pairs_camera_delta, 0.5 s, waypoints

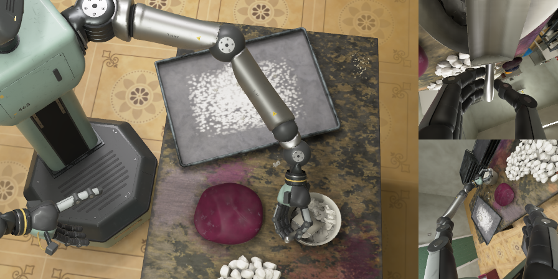R -291 180 1456, 80 -3 60, -36 78 51, 126, tips 0 -75 145, 23 74 147, 0 74 147, -23 74 147. L 237 266 1735, -3 98 20, 81 14 -56, 13, tips 0 18 145, 23 -12 146, 0 -13 146, -23 -14 146. Camera 1848, -2 -38 -93

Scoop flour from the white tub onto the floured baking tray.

R: position x=+1 y=+0 z=+0 rotation rx=+0.2 ry=+0.3 rz=+0.0 | L: position x=+4 y=+2 z=+14 rotation rx=+6.4 ry=+6.3 rz=-2.7 grip=-13 thumb thumb_x=+0 thumb_y=-28 thumb_z=-14 index index_x=+0 index_y=+15 index_z=-6 middle middle_x=+0 middle_y=+16 middle_z=-7 ring ring_x=+0 ring_y=+17 ring_z=-7
